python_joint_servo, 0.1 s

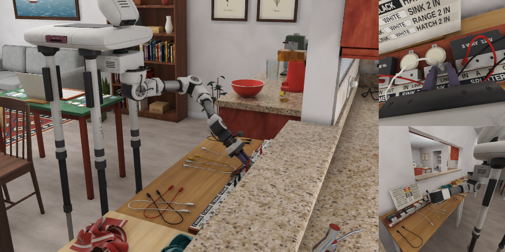R joints -69 87 115 113 -28 -45 -75, 811 103 782, 72 0 -70, -1 -100 -1, 24. Torso joints 633. Base. Camera 1321 -1523 1564, -43 84 -33, 89 45 -1
arm.servo_j([-1.198, 1.517, 2.010, 1.966, -0.492, -0.780, -1.310])
arm.gripper.move(0.024)
torso.move(0.633)
base.move(0.000, 0.000, 0.000)

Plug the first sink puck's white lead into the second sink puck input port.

arm.servo_j([-1.210, 1.530, 2.004, 1.984, -0.502, -0.783, -1.308])
